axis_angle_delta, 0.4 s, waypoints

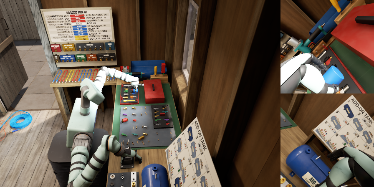R 386 -398 360, 0 0 -100, 100 0 0, 81, tips 13 -10 103, 18 89 104, 3 90 105. L 441 617 101, 0 0 -100, 4 -100 0, 20, tips 13 -16 104, 13 -59 105, 5 -38 53. Base. Camera 420 -1111 1359, 3 80 -60, 100 -6 -2

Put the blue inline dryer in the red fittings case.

right position: 0.0 0.0 0.0; thumb: 0.0 0.0 0.0; index: 0.0 0.0 0.0
left position: -1.6 6.1 -3.1; rotation: 0.00 -0.03 -1.00 3.8; gripper: 0.5; thumb: 0.1 -1.4 -0.3; index: 0.2 1.4 -0.3; middle: 0.0 0.0 0.0
base: 0.0 0.0 0.0
